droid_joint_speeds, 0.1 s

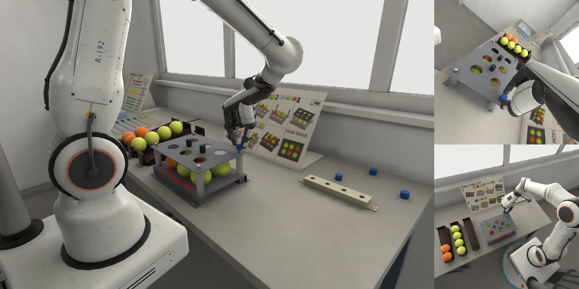R joints 17 12 111 16 82 -142, 511 -1 149, 0 0 -100, 11 99 0, 5, tips 22 48 176, 22 86 177, 9 64 89, -15 61 80, -31 59 72. Torso joints 474. Base. Camera -85 -450 436, 69 63 -37, 66 -75 -4

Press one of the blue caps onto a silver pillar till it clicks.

[0.01, 0.03, 0.02, 0.03, -0.05, -0.02, 1.00, 0.000, 0.000, 0.000, 0.000, 0.000, 0.000, 0.000, 0.000, 0.000, 0.000, 0.000, 0.000, 0.000, 0.000, 0.000, 0.000, 0.000, 0.000, 0.00]
